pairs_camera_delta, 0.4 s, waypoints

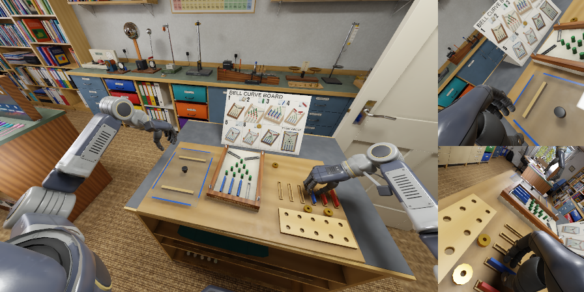R 371 178 590, -4 75 65, -98 -17 13, 13, tips 15 32 124, 24 61 126, 6 60 126, -10 41 66, -21 40 59. L -218 -6 640, 0 76 65, -60 52 -61, 39, tips 15 -20 124, 21 -74 125, 4 -74 125, -12 -74 122, -28 -76 109. Base. Camera 563, 0 -76 -65

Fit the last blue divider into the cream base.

R: position x=+0 y=+8 z=+7 grip=-13 thumb thumb_x=+0 thumb_y=+5 thumb_z=+0 index index_x=+0 index_y=-9 index_z=-1 middle middle_x=+0 middle_y=-9 middle_z=-1 ring ring_x=+0 ring_y=+0 ring_z=+0 little little_x=+0 little_y=+0 little_z=-1 | L: position x=+0 y=+0 z=+0 rotation rx=-0.1 ry=-0.7 rz=-0.5 grip=+1 thumb thumb_x=+0 thumb_y=+0 thumb_z=+0 index index_x=+0 index_y=+0 index_z=+0 middle middle_x=+0 middle_y=+0 middle_z=+0 ring ring_x=+0 ring_y=+0 ring_z=+0 little little_x=+0 little_y=-1 little_z=+0 | base forward=+0 left=+0 turn_left=+0.0
